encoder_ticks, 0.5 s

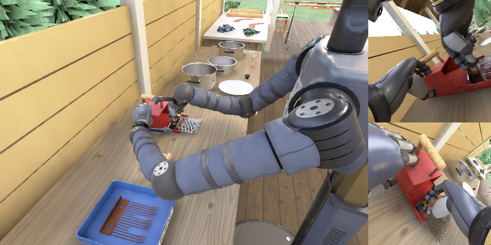R joints 35 7 -40 93 -13 -113 78, 561 -124 44, 3 -1 -100, 64 -77 3, 16, tips 15 31 124, 23 62 125, 6 62 125, -10 41 60, -22 40 54. L joints 58 19 -78 62 -8 19 67, 656 -70 67, 35 -63 -69, -33 61 -72, 48, tips 15 -15 124, 21 -78 125, 4 -78 125, -13 -79 122, -28 -81 110. Torso joints 737. Base. Camera 157 630 628, 35 -74 -57, -91 -42 0
2449,2122,1591,3111,1902,765,2936,16,15,31,124,23,62,125,6,62,125,-10,41,60,-22,40,54,2702,2266,1155,2755,1957,2266,2809,48,15,-15,124,21,-78,125,4,-78,125,-13,-79,122,-28,-81,110,737,0,0,2048

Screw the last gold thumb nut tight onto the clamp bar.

2441,2156,1590,3146,1946,814,2868,20,15,29,123,23,65,125,6,65,124,-10,42,60,-21,40,55,2708,2258,1133,2734,1956,2265,2823,33,15,-15,124,21,-77,125,4,-58,120,-13,-79,122,-28,-81,110,736,0,0,2048
